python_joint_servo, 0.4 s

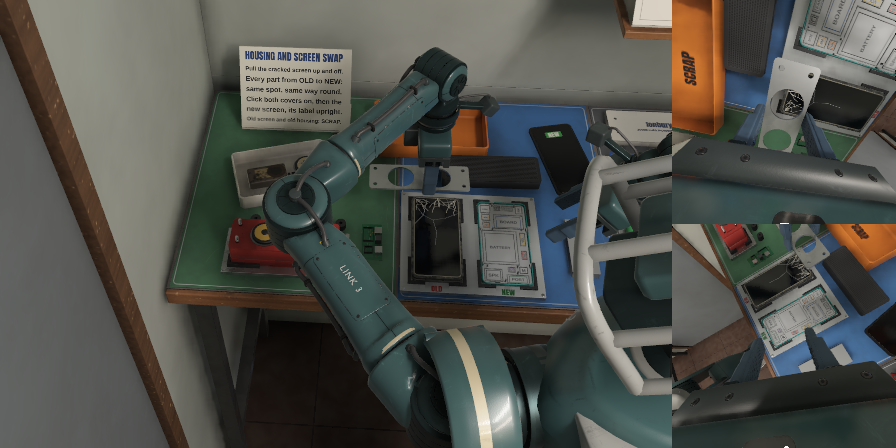R joints 123 44 -101 135 -85 51 35, 350 -29 137, 30 51 -81, 86 -51 -1, 57. L joints 97 28 -86 82 95 -97 -47, 519 121 79, 1 -1 -100, -98 20 -1, 52. Torso joints 287. Base. Camera -308 417 1010, 62 -11 -77, -17 -98 0
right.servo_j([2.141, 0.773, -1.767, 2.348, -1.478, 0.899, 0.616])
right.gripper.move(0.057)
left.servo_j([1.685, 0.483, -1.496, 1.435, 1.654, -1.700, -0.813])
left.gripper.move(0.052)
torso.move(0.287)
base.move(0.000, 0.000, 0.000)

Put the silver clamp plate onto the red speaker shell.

right.servo_j([2.142, 0.773, -1.767, 2.348, -1.477, 0.900, 0.616])
left.servo_j([1.701, 0.763, -1.498, 1.625, 1.671, -1.723, -0.916])
left.gripper.move(0.044)
